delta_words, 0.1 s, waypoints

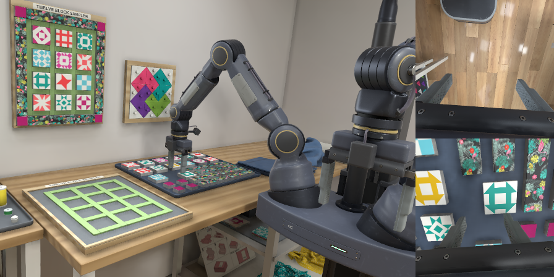R -89 380 1258, 0 100 0, 71 0 -70, 64. L 267 192 499, 0 100 0, 70 0 -71, 110. Base. Camera 421, 2 19 98, 100 -9 0

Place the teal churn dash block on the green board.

R right 3 L right 1 near 1 tipaway 0 B500500500
